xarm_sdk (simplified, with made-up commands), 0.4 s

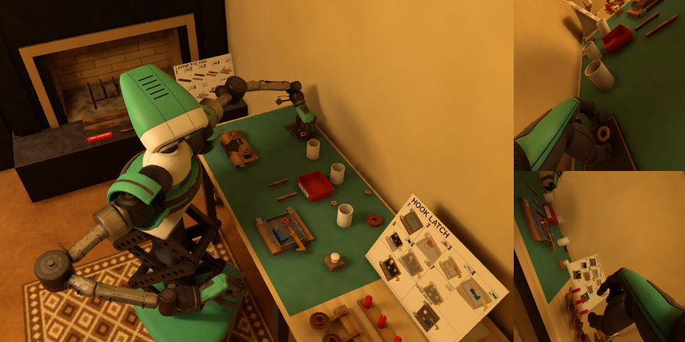R 444 -318 183, 74 20 -65, 25 81 53, 20, tips 15 22 124, 15 71 125, 6 43 74, -10 40 66, -21 40 59. L 332 702 24, 0 0 -100, -85 53 0, 41, tips 15 -19 125, 24 -75 126, 7 -75 125, -10 -40 66, -21 -39 59. Base. Camera 798 -1000 1389, -29 68 -68, 93 36 -3
right.set_servo_cartesian([443.8, -317.8, 183.4, 140.4, 33.2, 138.4])
right.set_gripper_position(179)
right.move_thumb(15.1, 22.1, 124.2)
right.move_index(15.3, 71.4, 125.4)
right.move_middle(6.4, 43.1, 74.0)
right.move_ring(-9.7, 40.3, 66.0)
right.move_little(-21.1, 39.5, 59.1)
left.set_servo_cartesian([331.7, 701.5, 23.6, 179.8, 0.0, -121.8])
left.set_gripper_position(366)
left.move_thumb(14.7, -18.7, 124.5)
left.move_index(24.0, -74.8, 125.6)
left.move_middle(6.5, -75.3, 125.4)
left.move_ring(-10.2, -39.9, 66.0)
left.move_little(-21.5, -39.4, 59.4)
base.move(0.0, 0.0, 0.0)

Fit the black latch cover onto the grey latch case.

right.set_servo_cartesian([444.0, -317.8, 183.4, 140.5, 33.2, 138.5])
right.set_gripper_position(183)
right.move_thumb(15.2, 21.9, 124.2)
right.move_index(15.3, 71.6, 125.3)
right.move_middle(6.4, 43.5, 73.4)
right.move_little(-21.7, 39.5, 58.6)
left.set_servo_cartesian([331.5, 701.1, 12.6, 179.7, -0.1, -121.8])
left.set_gripper_position(367)
left.move_thumb(14.8, -18.5, 124.5)
left.move_index(24.0, -74.9, 125.6)
left.move_ring(-10.3, -39.9, 65.7)
left.move_little(-20.9, -39.5, 59.7)
